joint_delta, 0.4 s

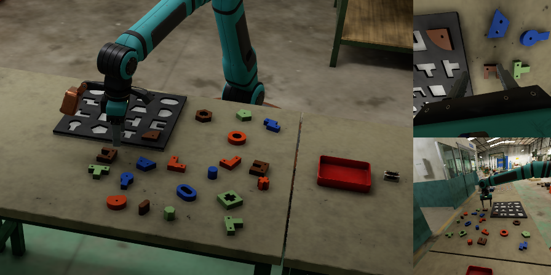R joints 26 20 82 0 78 62, 776 -350 64, 0 0 -100, 100 3 0, 64. Camera 2238 -70 1040, -84 -2 -55, -7 100 6

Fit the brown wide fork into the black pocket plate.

R511537461499502612500
